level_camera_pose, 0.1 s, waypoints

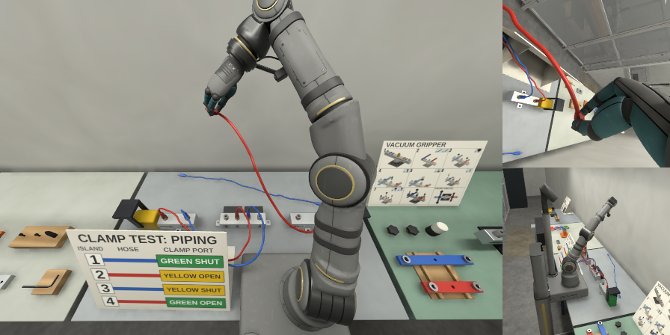R -87 211 369, -38 88 29, -61 -1 -79, 2, tips 13 29 104, 13 49 105, 5 38 53. Base. Camera 700, 0 75 66, 100 0 0
R478553342462588529439499421002t500500500i500500500m500500500 B500500500

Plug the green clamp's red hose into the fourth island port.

R486553340477594524427500432000t503523490i505476488m500499501 B501500500
